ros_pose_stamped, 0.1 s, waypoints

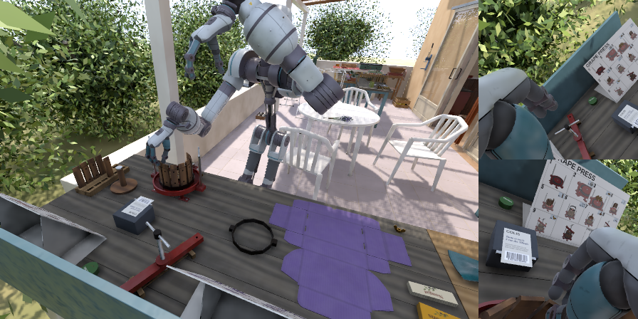R 774 -68 197, 6 0 -100, 99 -11 6, 8, tips 21 44 153, 30 73 154, 5 72 155. L 693 202 633, 0 0 -100, -100 0 0, 119, tips 21 14 152, 30 -130 154, 6 -130 154. Base. Camera 1220 819 743, -66 -57 -49, -66 75 4
right_pose: {position: {x: 0.7741, y: -0.0683, z: 0.1973}, orientation: {x: 0.746, y: 0.665, z: 0.022, w: 0.019}}
right_gripper: {position: 0.0082}
right_thumb: {thumb_x: 0.0213, thumb_y: 0.0443, thumb_z: 0.1534}
right_index: {index_x: 0.0302, index_y: 0.0733, index_z: 0.1545}
right_middle: {middle_x: 0.0055, middle_y: 0.0724, middle_z: 0.1545}
left_pose: {position: {x: 0.6933, y: 0.2018, z: 0.6335}, orientation: {x: -0.707, y: 0.707, z: 0.001, w: 0.000}}
left_gripper: {position: 0.1190}
left_thumb: {thumb_x: 0.0215, thumb_y: 0.0136, thumb_z: 0.1519}
left_index: {index_x: 0.0299, index_y: -0.1296, index_z: 0.1536}
left_middle: {middle_x: 0.0058, middle_y: -0.1301, middle_z: 0.1545}
base: {forward: 0.0000, left: 0.0000, turn_left: 0.000}

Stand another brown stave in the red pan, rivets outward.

right_pose: {position: {x: 0.7756, y: -0.0708, z: 0.2293}, orientation: {x: 0.746, y: 0.666, z: 0.023, w: 0.019}}
right_gripper: {position: 0.0222}
right_thumb: {thumb_x: 0.0214, thumb_y: 0.0371, thumb_z: 0.1534}
right_index: {index_x: 0.0302, index_y: 0.0798, index_z: 0.1545}
right_middle: {middle_x: 0.0055, middle_y: 0.0789, middle_z: 0.1546}
left_pose: {position: {x: 0.6930, y: 0.2019, z: 0.6340}, orientation: {x: -0.707, y: 0.707, z: 0.000, w: 0.000}}
base: {forward: -0.0001, left: -0.0003, turn_left: 0.001}
